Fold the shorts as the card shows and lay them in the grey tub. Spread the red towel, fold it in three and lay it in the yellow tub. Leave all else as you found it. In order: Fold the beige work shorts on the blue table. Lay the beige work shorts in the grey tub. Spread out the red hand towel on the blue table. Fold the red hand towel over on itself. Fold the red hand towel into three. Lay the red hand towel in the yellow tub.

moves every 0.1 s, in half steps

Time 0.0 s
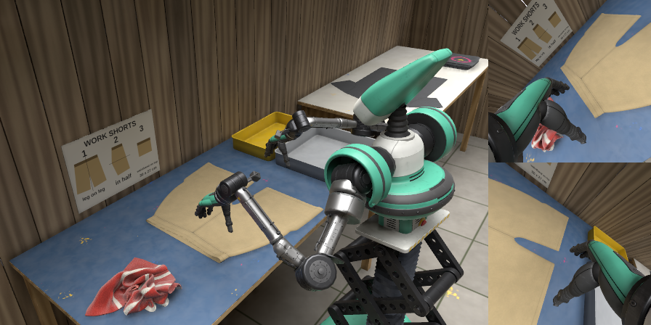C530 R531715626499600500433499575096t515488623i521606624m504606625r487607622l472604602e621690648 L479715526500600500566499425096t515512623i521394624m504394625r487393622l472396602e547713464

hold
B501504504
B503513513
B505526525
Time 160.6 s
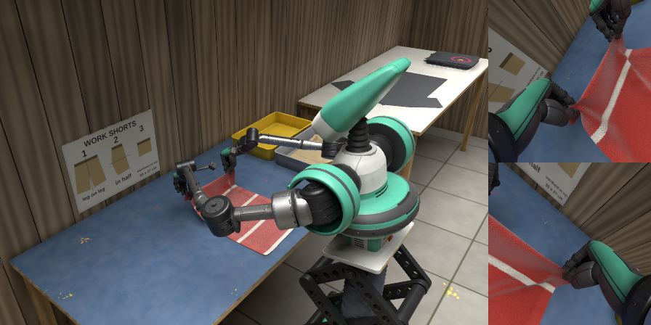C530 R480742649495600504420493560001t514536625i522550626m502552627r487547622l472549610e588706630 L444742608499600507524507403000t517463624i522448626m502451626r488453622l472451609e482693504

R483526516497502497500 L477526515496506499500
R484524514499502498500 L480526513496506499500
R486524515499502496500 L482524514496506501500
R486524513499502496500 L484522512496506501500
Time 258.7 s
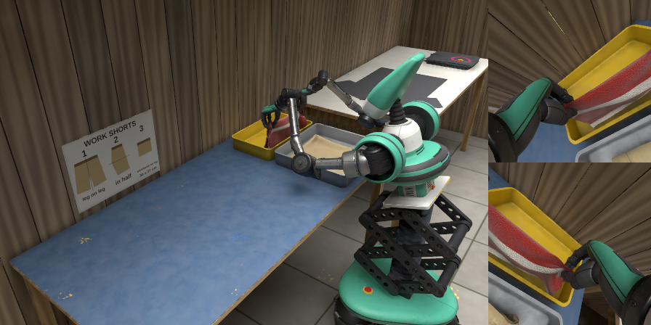C530 R569722765496600503417495556003t519537624i520557625m508554627r488549622l473549609e657728753 L532722720496600504574505433002t517462624i522445626m503445625r487451622l473450609e562730638

hold
hold
hold
hold
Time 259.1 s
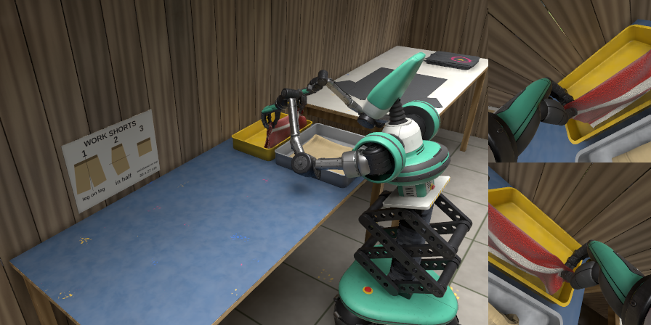C530 R568722765496600503417495556003t519537624i520557625m508554627r488549622l473549609e657728753 L532722720496600504574505433002t517462624i522445626m503445625r487451622l473450609e562730638

hold
hold
hold
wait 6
R502502499 L502502499
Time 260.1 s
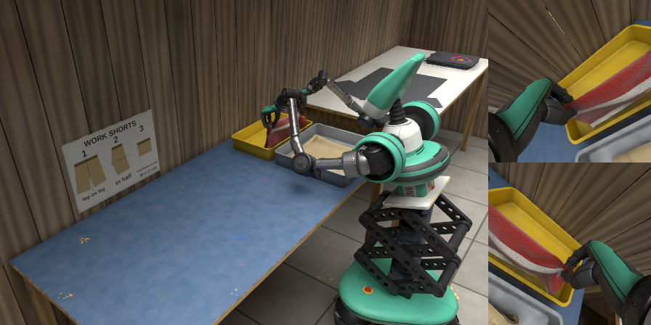C530 R568722765496600503417495556003t519537624i520557625m508554627r488549622l473549609e657728753 L532722720497600504574505433002t517462624i522445626m503445625r487451622l473450609e562730638

R503506497 L505506497
R503510497498500499500 L505510495498500499500
R503512497 L503512497
R503512497 L503514497499502498500
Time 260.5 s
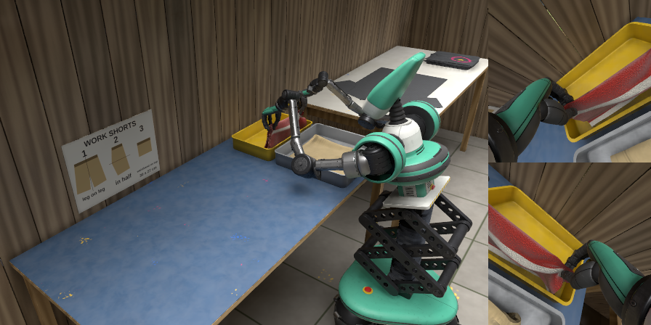C530 R569724765496600502417496556003t519537624i520557625m508554627r488549622l473549609e658730753 L532724719497600503574504433002t517462624i522445626m503445625r487451622l473450609e562731637

R502514499499500498500 L502514499
R502516501 L502514499499500498500
R500518500499500498500 L500516500497500497500
R495516505499500498500 L495516505
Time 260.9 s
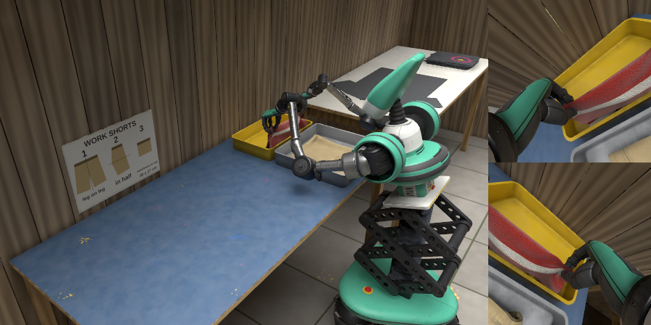C530 R569728765497600501417497556003t519537624i520557625m508554627r488549622l473549609e659732753 L533728719498600502574502433002t517462624i522445626m503445625r487451622l473450609e563733636

R489512510497500497500 L489514510499500498500
R485510510 L485510510499500498500
R482508512499500498500 L484508512498500499500
R482506514499500498500 L484508514496500499500
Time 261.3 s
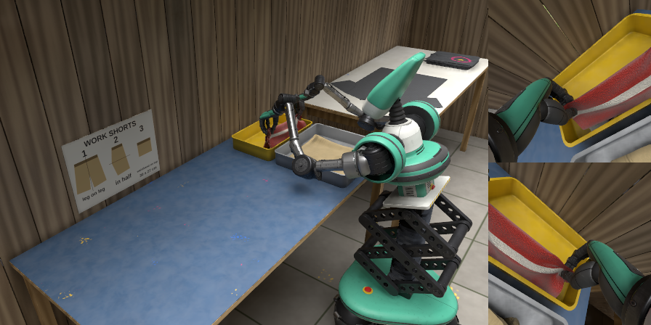C530 R566730767500600500417500556003t519537624i520557625m508554627r488549622l473549609e657731752 L530730721500600500574500433002t517462624i522445626m503445625r487451622l473450609e563732638

R484508514499500498500 L482508514497500497500
R484510514499500498500 L482508514497500495500
R482508514497502497500t502538479 L482508514
R479508515497502495500 L482508514497500497500
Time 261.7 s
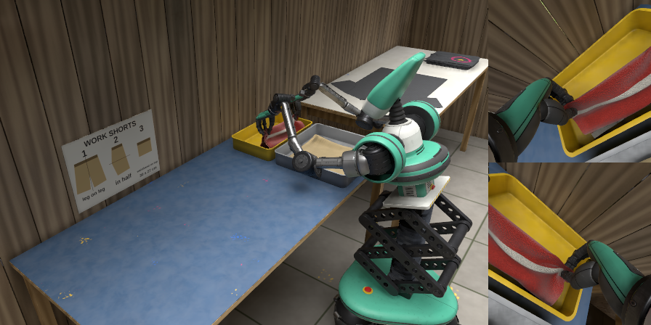C530 R562732770502600498417503556003t519537624i520557625m508554627r488549622l473549609e654729751 L526732724502600498574497433002t517462624i521445626m503445625r487451622l473450609e564729641

R481508516497500495500 L481508516497500497500e499476510
R481508516497500495500 L481510516497500495500e498472508
R481510516497500495500 L480508513497500495500e497474510
R482512514 L482510514497500497500e502480515
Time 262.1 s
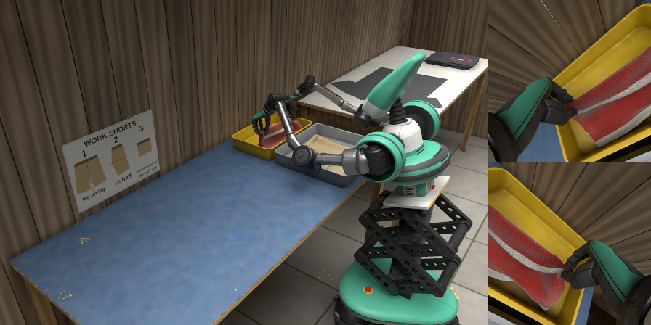C530 R558735773506600495417508556003t519537624i520557625m508553627r488549622l473549609e650725749 L522735727506600495574492433002t517462624i521445626m504445625r487452622l473450609e563724643

R482512514497500497500 L482512514497500497500e506482516
R481510516497500497500 L484510514497500497500
R484512514497500495500 L484512514497500497500
R484514512 L484514512497500497500
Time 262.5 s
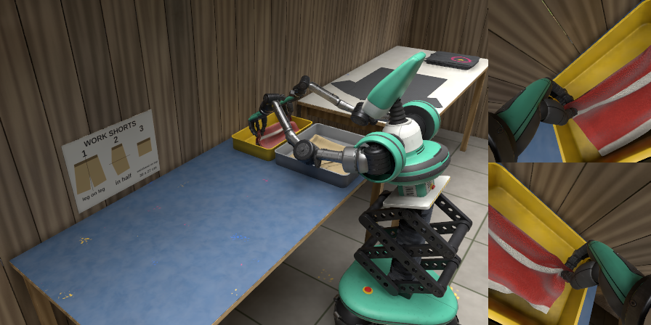C530 R555738776509599493418512555003t519537624i520557625m508553627r488549622l473549609e646721747 L518737731508599492573489433002t517462624i521445626m504445625r487452622l473450609e565719647

R484512512499500498500 L484514512497500497500
R484512512499502498500 L485512510
R487512511499502498500 L487512511499498498500
R487514509 L487514509
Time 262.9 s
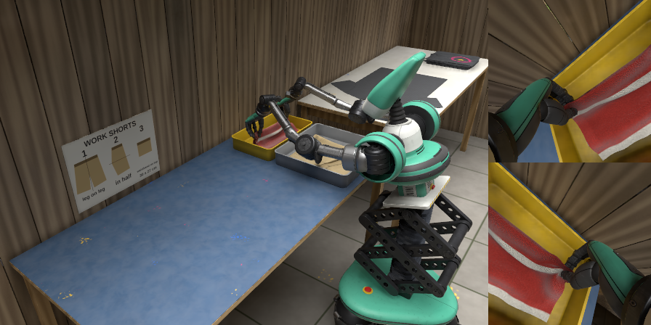C530 R551741779511599492418514556003t519537624i520557625m508553627r488549622l473549609e642717744 L515741733511599490573486434002t517462624i521445626m504445625r487452622l473450609e567715652

R489514510 L489514510500500500500
R489514510 L490512508
R490512508 L492512508
R492510506 L492512506
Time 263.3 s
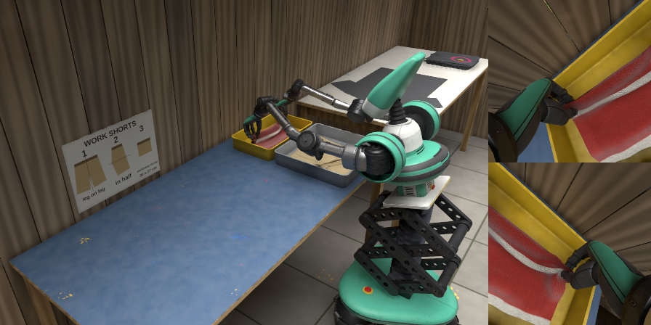C530 R549744781512599491418514556003t519537624i520557625m508553627r488549622l473549609e639714741 L512744735511599490573485434002t517462624i521445626m504445625r487452622l473450609e569713654

R492510508 L492512506
R492512506 L492510506
R495510505 L495510505
R497508503 L495508503
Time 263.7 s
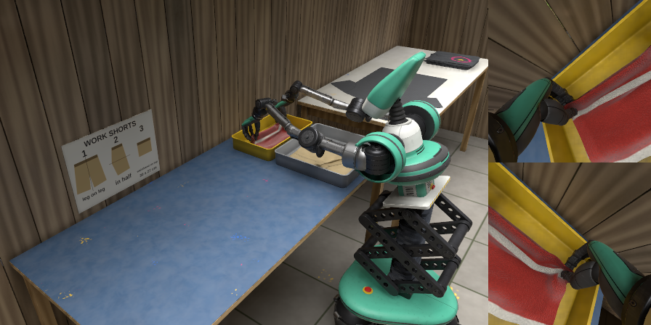C530 R547746782512599492418514556003t519537624i520557625m508553627r488549622l473549609e638712740 L511746736511599490573486434002t517462624i521445626m504445625r487452622l473450609e571710656

R497506503 L497506503
R498502501 L499502502
hold
hold
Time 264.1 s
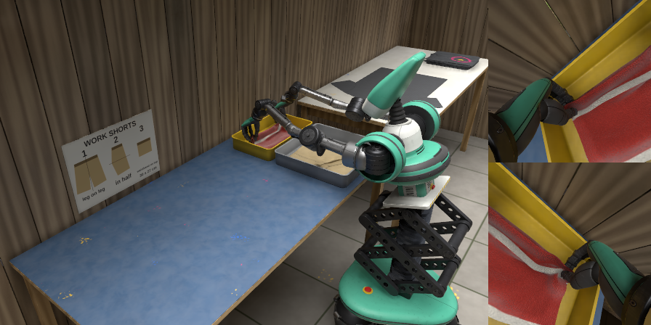C530 R547747782511599492418514556003t519537624i520557625m508553627r488549622l473549609e637711739 L510747737511599490573486434002t517462624i521445626m504445625r487452622l473450609e572709658

hold
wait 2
Rt501534482i500480491m497486493r499500500l499502500 L501500498t503464481i498522490m501510495r500499500l499499500
Rt499518492i500492496m496496496r499507500l498508501 Lt501481492i499510496m501502498r500492500l498492501
Rt497499499i501504499m496508498r500518502l499515501 Lt499502499i500494499m501493500r500488500l499484500
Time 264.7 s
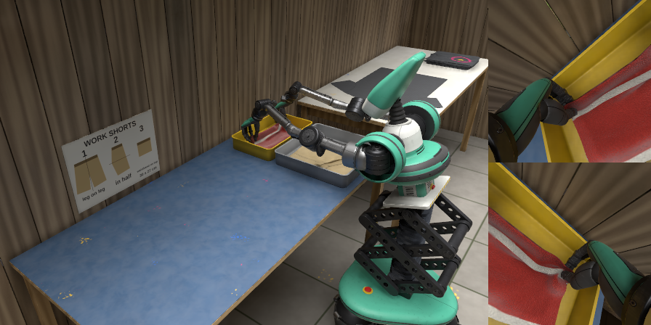C530 R547747782511599492418514556004t518536624i519557625m507553626r487550622l472551610e637711739 L510748737511599490573486434003t517462624i521444626m504444625r487450622l472449610e572709657

Rt497492500i502509500m497512499r500513500l500516500 L500498500t498510500i500488500m500490500r500485500l500486500
Rt496490501i502508501m498511499r501508499 Lt498512500i500490499m500491500r500489499
Rt496491501i502506501m499508500r501504498l501506499 Lt498511500i500492499m500493500l501494500
Rt498496500i501502500m500503500 Lt499504500i500499499m500498500r500497500
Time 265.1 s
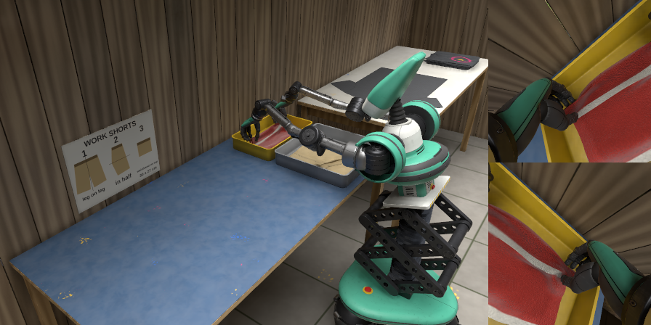C530 R547747783511599492418514556024t515527624i521567626m504567625r488564622l472567610e637711739 L510748737511599490573486434025t515473624i521433625m504434625r487435621l472434610e572709658

Rt499500500i500499500m500499500 Lt500499500i500501500
Rt501502500 Lt500498500
Lm500501500
hold
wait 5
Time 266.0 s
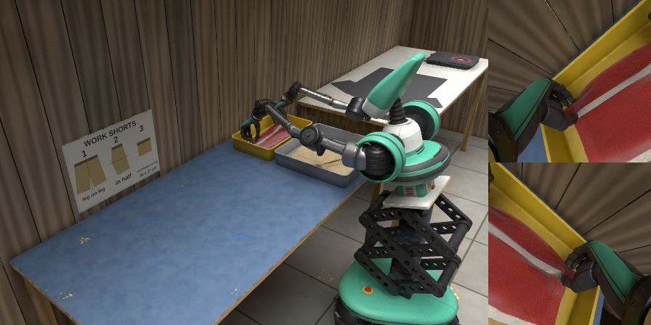C530 R547747782512599492418514556023t515528624i521566626m504566625r488566621l472568609e637711739 L510748737511599490573486434023t515472624i521434625m504434625r487433622l472432610e572709658

R499500502 L500498500
R497500503503500503500 L495500503503500503500
R495500505505500505500 L495500505505500505500
R495500505504500507500 L495500505504500507500
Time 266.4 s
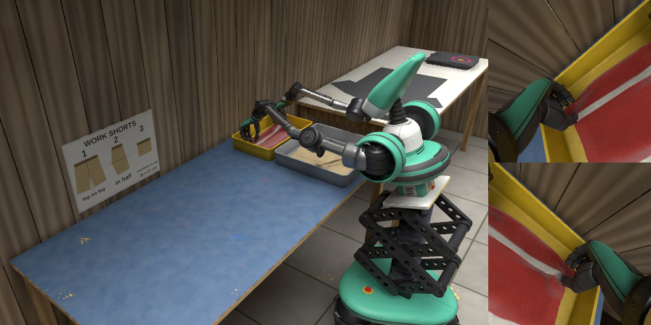C530 R546748784509599494418511556023t515528624i521566626m504566625r488566621l472568609e637713739 L509748738508599493574489433023t515472624i521434625m504434625r487433622l472432610e571710657

R495498505504498507500 L494498507506500508500
R497498503506498508500 L493500504506500508500
R495498505506500508500 L493498504506500508500
R495500505506500510500 L493498504508500508500
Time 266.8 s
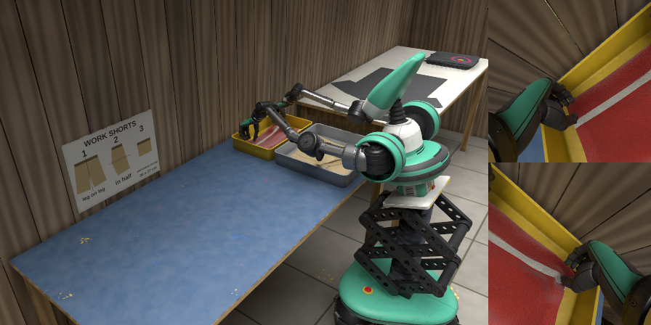C530 R544748785503600498417504556023t515528624i521566626m504566625r488566621l472568609e639717741 L507748739502600497574496433023t515472624i521434625m504434625r487433622l472432610e570714655

R495500505506500510500 L495498505510500509500
R497500505508500510500 L495500505508500508500
R495498505507500512500 L495498505508500508500
R495498505507500512500 L495498505510502511500
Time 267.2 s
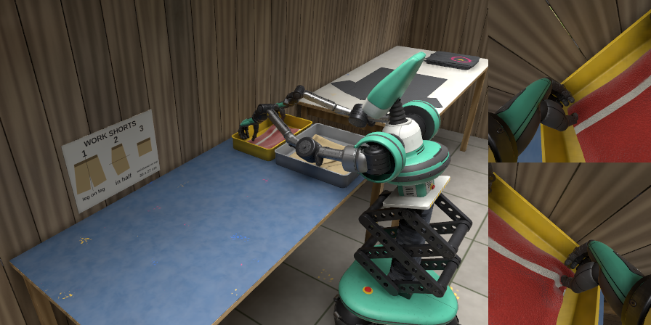C530 R543748786495600503417494556023t515528624i521566626m504566625r488566621l472568609e643722743 L506748740495600504574506433023t515472624i521434625m504434625r487433622l472432610e568719651

R495498505509500513500 L495498503512500511500
R495498503509500513500 L495500503512500511500
R497498503509500513500 L495498505512500511500
R495498503509500513500 L495498505511500513500
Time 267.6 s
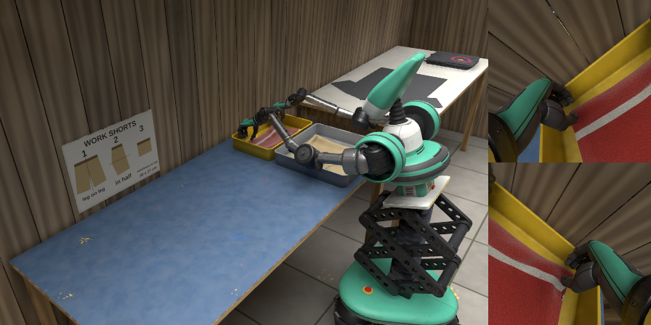C530 R541747787485598510418482555023t515528624i521566626m504566625r488566621l472568609e646727745 L504747742487598512573518434023t515472624i521434625m504434625r487433622l472432610e566725647

R495496503509500515500 L495498503511500513500
R495494505509500515500 L495494503512500511500
R497490503509500513500 L497488503510500511500
R499482502507500512500 L498482501510500511500
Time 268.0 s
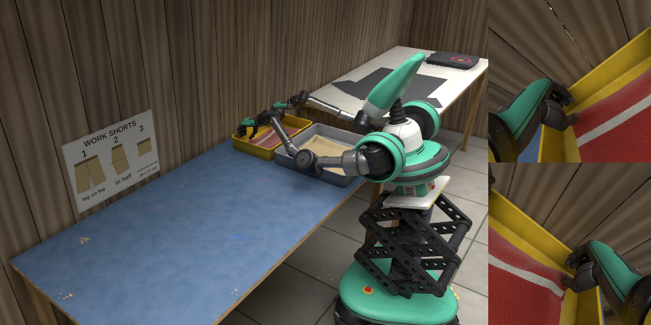C530 R540746789475596516421470553023t515528624i521566626m504566625r488566621l472568609e649731746 L503746743478596519571529436023t515472624i521434625m504434625r487433622l472432610e566730644

R500476500506500510500 L500476500508500508500
R503472497 L502472499
R505470495e506490510 L505470495501500502500
R507470496502500501500 L508470494e492490492
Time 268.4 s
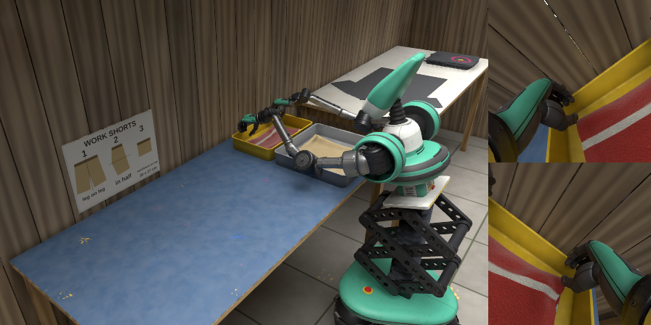C530 R540740788472594519422467553023t515528624i521566626m504566625r488566621l472568609e651731748 L503740742475594522570534437023t515472624i521434625m504434625r487433622l472432610e565730642

R508470494 L508470494
R508470492 L508468494
R508472492 L510474492
R510472492 L510474492
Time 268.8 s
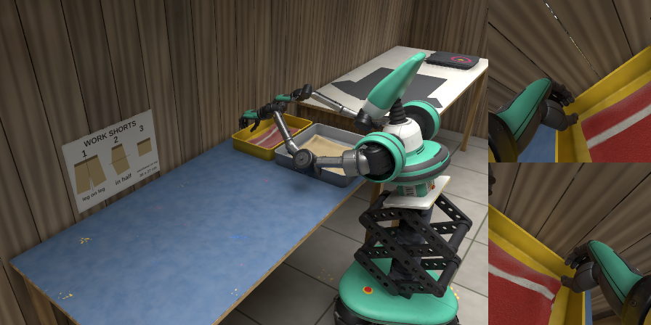C530 R542734787472594519422466552023t515528624i521566626m504566625r488566621l472568609e652730749 L505734741474594522570534437023t515472624i521434625m504434625r487433622l472432610e564728641

R513474491 L511474490
R515476490 L513476489
R516478488 L516478488
R516480486 L518480486
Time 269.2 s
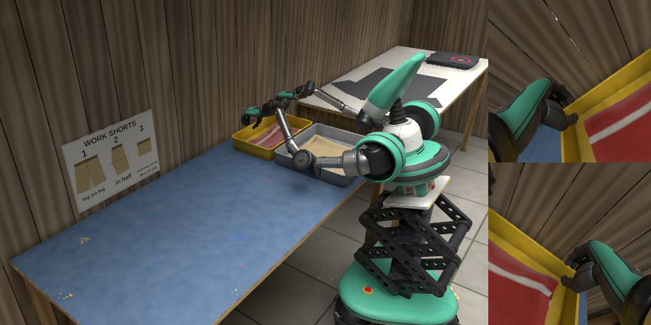C530 R545729784472594519422466552023t515528624i521566626m504566625r488566621l472568609e653729750 L508729739474594522570534437023t515472624i521434625m504434625r487433622l472432610e563728640

R516482486498500499500 L518482486499500498500
R516484486499500498500 L516484486
R518484486499500498500 L516484486
R518484486 L516484486
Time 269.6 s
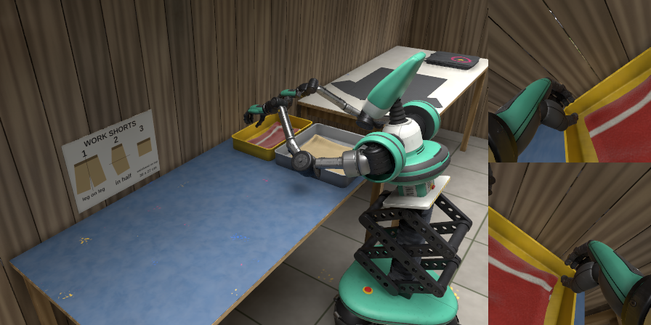C530 R549725781473594518422467553023t515528624i521566626m504566625r488566621l472568609e655730751 L512726736475594522570533437023t515472624i521434625m504434625r487433622l472432610e562728638

R516486486499500498500 L516484488499500498500
R516486488 L516486488
R516486488 L516486488
R516488488 L516488488499500498500
